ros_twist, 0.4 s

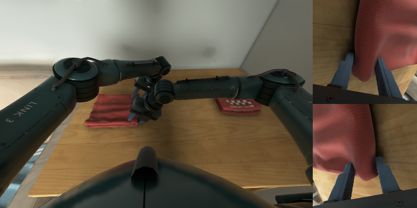R 409 67 26, 12 56 -82, -2 -82 -57, 35. L 547 63 26, 2 57 -82, 3 82 57, 35. Base. Head -4 47. Camera 109 -5 439, 68 -5 -73, -7 -100 0

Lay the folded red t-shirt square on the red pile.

right_twist: {linear: {x: 0.000, y: -0.005, z: -0.007}, angular: {x: 0.01, y: 0.00, z: 0.00}}
right_gripper: {position: 0.026}
left_twist: {linear: {x: 0.000, y: -0.005, z: -0.007}, angular: {x: 0.00, y: 0.00, z: 0.00}}
left_gripper: {position: 0.026}
cmd_vel: {linear: {x: 0.000, y: 0.000}, angular: {z: 0.000}}
head: {pan: 0.00, tilt: 0.00}
